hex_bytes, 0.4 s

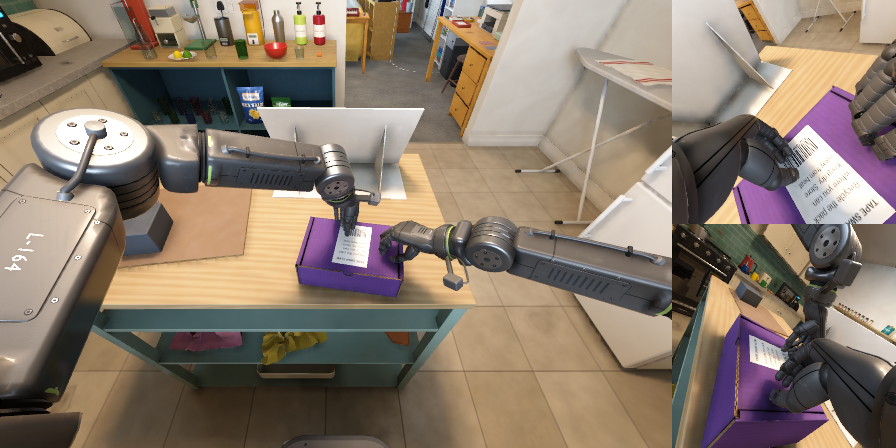R 114 462 341, -33 93 15, -73 -36 59, 11, tips 13 28 104, 18 52 105, 4 52 105, -11 52 102, -24 54 92. L 31 461 416, 0 97 -25, -28 -24 -93, 15, tips 12 -25 105, 18 -53 105, 3 -52 105, -10 -54 102, -23 -56 92. Base. Head 0 47. Camera 1413, 0 73 68, 100 0 0

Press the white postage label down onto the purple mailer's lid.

800800800800800800C5B7FD7EA7FE8008008008008008008008008008008008008018027EE800800800BF78008008007FD7EC8048037F47F8800800800800800800800800800800800
